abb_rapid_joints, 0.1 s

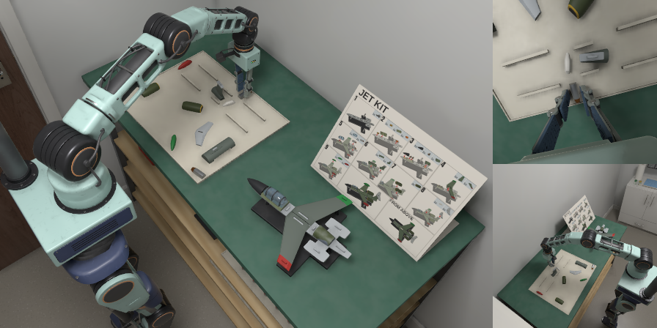R joints -16 71 0 49 1 60 15, 673 188 42, -1 0 -100, -2 100 0, 27. Torso joints 455. Base. Camera -74 -754 1203, 38 47 -80, 78 -62 0
MoveAbsJ [-16.3,70.7,-0.3,49.1,0.6,60.5,14.8], vmax, fine, tool0;
g_MoveTo 27.0;
Set_torso [455.2];
Set_base [0.0,0.0,0.0];

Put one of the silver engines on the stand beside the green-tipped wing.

MoveAbsJ [-16.4,71.9,-0.4,48.7,0.7,59.7,15.2], vmax, fine, tool0;
